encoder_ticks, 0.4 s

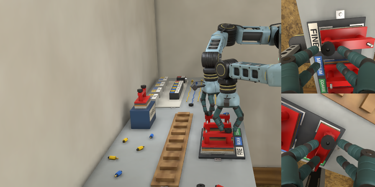R joints 97 -3 -105 81 -81 76 -35, 417 92 104, 0 -1 -100, 44 -90 1, 33, tips 18 -24 131, 19 25 131, -19 25 131, -19 -24 131. L joints 43 82 -50 131 -99 89 42, 353 301 104, 0 0 -100, 100 -10 0, 33, tips 19 24 131, 19 -25 131, -19 -24 131, -19 25 131. Torso joints 740. Base. Camera 393 1740 596, 19 -95 -24, -98 -18 -6
3152,2019,850,2968,1131,2915,1654,33,18,-24,131,19,25,131,-19,25,131,-19,-24,131,2538,2976,1475,3541,918,3062,2524,33,19,24,131,19,-25,131,-19,-24,131,-19,25,131,740,0,0,2048

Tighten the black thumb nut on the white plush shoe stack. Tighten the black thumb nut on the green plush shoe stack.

3139,2039,863,2952,1118,2929,942,33,18,-24,131,19,25,131,-19,25,131,-19,-24,131,2586,2957,1440,3495,924,3069,3163,33,19,24,131,19,-24,131,-19,-24,131,-19,24,131,739,0,0,2048
